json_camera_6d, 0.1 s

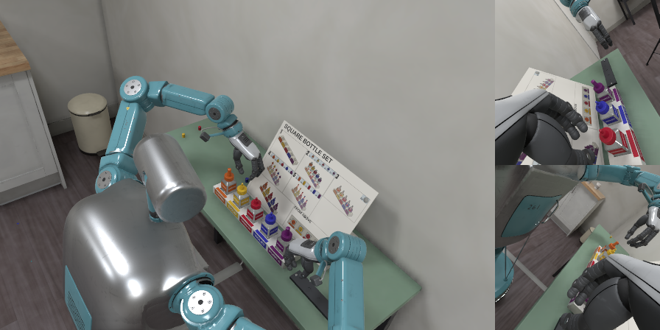R 133 281 1118, -6 74 66, -61 -55 56, 21, tips 15 29 124, 24 65 125, 7 65 126. L -2 25 1321, -1 77 64, -87 -33 37, 24, tips 15 -28 124, 24 -66 125, 6 -67 125. Base. Camera 1092, 6 -75 -66
{"right": {"position": [0.133, 0.281, 1.118], "rotation": [-0.788, 0.371, -0.491, -0.613, -0.554, 0.563], "gripper": 0.021, "thumb": [0.015, 0.029, 0.124], "index": [0.024, 0.065, 0.125], "middle": [0.007, 0.065, 0.126]}, "left": {"position": [-0.002, 0.025, 1.321], "rotation": [-0.497, 0.551, -0.670, -0.867, -0.329, 0.373], "gripper": 0.024, "thumb": [0.015, -0.028, 0.124], "index": [0.024, -0.066, 0.125], "middle": [0.006, -0.067, 0.125]}, "base": [0.000, 0.000, 0.000]}

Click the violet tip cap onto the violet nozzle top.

{"right": {"position": [0.133, 0.281, 1.118], "rotation": [-0.788, 0.371, -0.492, -0.613, -0.554, 0.564], "gripper": 0.022, "thumb": [0.015, 0.029, 0.124], "index": [0.024, 0.065, 0.125], "middle": [0.006, 0.065, 0.126]}, "left": {"position": [-0.022, 0.006, 1.350], "rotation": [-0.347, 0.609, -0.713, -0.938, -0.241, 0.250], "gripper": 0.024, "thumb": [0.015, -0.027, 0.124], "index": [0.024, -0.066, 0.125], "middle": [0.006, -0.067, 0.125]}, "base": [0.000, 0.000, 0.000]}
